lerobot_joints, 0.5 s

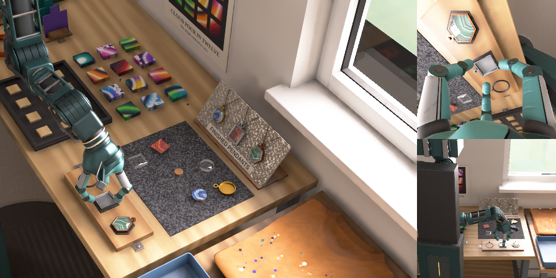R joints 83 -4 109 21 -71 148, 158 -328 52, 0 0 -100, -62 79 0, 55, tips 0 -36 152, 30 17 152, -32 18 152. Torso joints 759. Base. Camera -185 -1383 1300, 36 62 -69, 90 -44 7
{"j1.pos": 83.0, "j2.pos": -3.7, "j3.pos": 109.1, "j4.pos": 20.7, "j5.pos": -70.8, "j6.pos": 148.1, "grip.pos": 37, "thumb_x.pos": 0.0, "thumb_y.pos": -36.3, "thumb_z.pos": 152.4, "index_x.pos": 30.3, "index_y.pos": 17.5, "index_z.pos": 152.0, "middle_x.pos": -31.6, "middle_y.pos": 18.3, "middle_z.pos": 152.5, "t1.pos": 759.1, "forward.pos": 0.0, "left.pos": 0.0, "turn_left.pos": 0.0}

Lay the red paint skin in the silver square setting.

{"j1.pos": 82.5, "j2.pos": -5.8, "j3.pos": 112.1, "j4.pos": 21.4, "j5.pos": -69.2, "j6.pos": 147.6, "grip.pos": 40, "thumb_x.pos": 0.0, "thumb_y.pos": -37.3, "thumb_z.pos": 152.4, "index_x.pos": 32.5, "index_y.pos": 19.2, "index_z.pos": 152.2, "middle_x.pos": -32.8, "middle_y.pos": 19.3, "middle_z.pos": 152.5, "t1.pos": 759.1, "forward.pos": 0.0, "left.pos": 0.0, "turn_left.pos": 0.0}
